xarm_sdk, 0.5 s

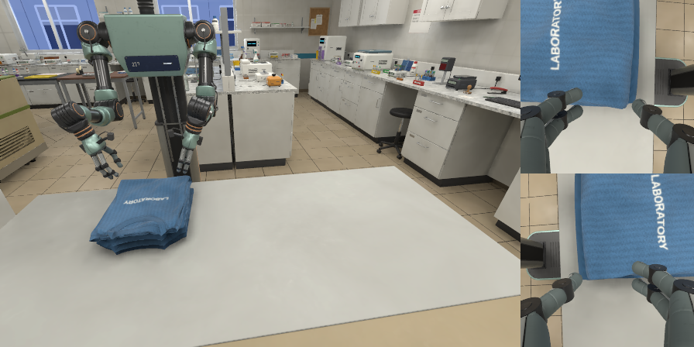R 502 -126 966, -3 37 -93, 100 0 -3, 59, tips 0 -39 145, 12 37 147, -12 38 147. L 503 125 966, -4 -38 -93, -100 0 4, 59, tips 0 39 145, 12 -37 146, -12 -37 146. Base. Camera 1427 302 1412, -87 12 -48, 14 99 -1
right.set_servo_cartesian([501.7, -125.9, 966.3, -177.9, -21.8, 89.1])
right.set_gripper_position(401)
right.move_thumb(0.0, -39.0, 145.2)
right.move_index(11.5, 37.4, 146.6)
right.move_middle(-11.5, 37.8, 146.6)
left.set_servo_cartesian([502.6, 125.1, 965.9, 177.6, -22.2, -89.1])
left.set_gripper_position(399)
left.move_thumb(0.0, 38.8, 145.5)
left.move_index(11.5, -37.4, 146.4)
left.move_middle(-11.5, -37.4, 146.3)
base.move(0.0, 0.0, 0.0)

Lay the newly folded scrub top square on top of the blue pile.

right.set_servo_cartesian([498.2, -125.3, 968.1, -178.0, -21.8, 89.2])
right.set_gripper_position(405)
right.move_thumb(0.0, -39.2, 145.3)
right.move_index(11.5, 37.7, 146.6)
right.move_middle(-11.5, 38.5, 146.6)
left.set_servo_cartesian([499.1, 125.5, 967.7, 177.8, -22.2, -89.2])
left.set_gripper_position(402)
left.move_thumb(0.0, 39.1, 145.5)
left.move_index(11.5, -37.8, 146.4)
left.move_middle(-11.5, -37.8, 146.3)
base.move(-0.2, 0.1, 0.0)
